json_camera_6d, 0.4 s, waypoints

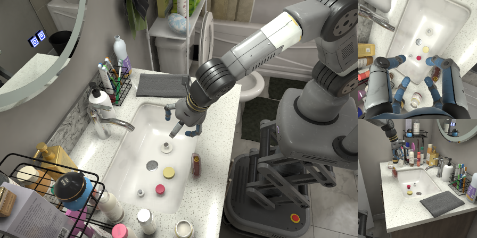R 1 21 686, -33 46 82, 79 61 -2, 57, tips 0 -39 123, 31 0 122, 0 31 122, -31 0 122. Camera 898, -3 -63 -78
{"arm": {"position": [0.001, 0.021, 0.686], "rotation": [0.512, -0.646, 0.567, 0.793, 0.608, -0.023], "gripper": 0.057, "thumb": [0.000, -0.039, 0.123], "index": [0.031, 0.000, 0.122], "middle": [0.000, 0.031, 0.122], "ring": [-0.031, 0.000, 0.122]}}

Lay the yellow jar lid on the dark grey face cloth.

{"arm": {"position": [-0.026, 0.045, 0.734], "rotation": [0.792, -0.361, 0.492, 0.571, 0.724, -0.387], "gripper": 0.063, "thumb": [0.000, -0.039, 0.123], "index": [0.039, 0.000, 0.123], "middle": [0.000, 0.039, 0.123], "ring": [-0.039, 0.000, 0.123]}}
